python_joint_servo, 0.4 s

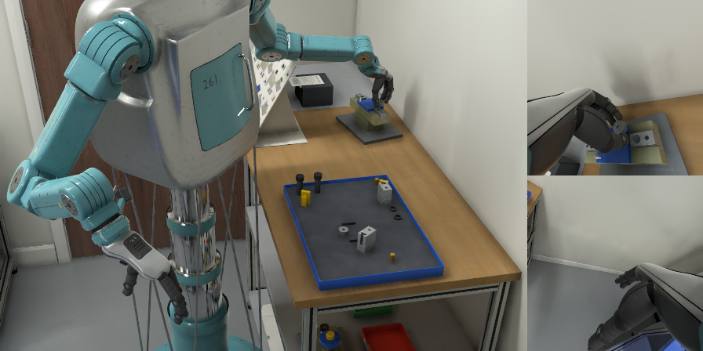R joints -22 29 46 124 53 -83 -15, 286 -482 1093, 0 0 -100, 100 0 0, 96, tips 15 -12 123, 21 106 124, 4 106 125. L joints -18 41 37 73 18 -57 49, 212 740 958, 0 -1 -100, -19 -98 1, 26, tips 15 -27 124, 24 -67 125, 6 -68 125. Torso joints 514. Base. Camera 910 -1150 1888, -44 73 -52, 86 51 -1
right.servo_j([-0.389, 0.505, 0.801, 2.158, 0.921, -1.448, -0.261])
right.gripper.move(0.096)
right.move_thumb(0.015, -0.012, 0.123)
right.move_index(0.021, 0.106, 0.124)
right.move_middle(0.004, 0.106, 0.125)
left.servo_j([-0.319, 0.720, 0.648, 1.266, 0.312, -0.996, 0.856])
left.gripper.move(0.026)
left.move_thumb(0.015, -0.027, 0.124)
left.move_index(0.024, -0.067, 0.125)
left.move_middle(0.006, -0.068, 0.125)
torso.move(0.514)
base.move(0.000, 0.000, 0.000)

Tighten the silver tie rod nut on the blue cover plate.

right.servo_j([-0.389, 0.505, 0.801, 2.157, 0.922, -1.447, -0.261])
left.servo_j([0.195, 0.697, 0.564, 0.912, -0.189, -1.467, 1.563])
left.gripper.move(0.028)
left.move_thumb(0.016, -0.025, 0.124)
left.move_index(0.024, -0.068, 0.125)
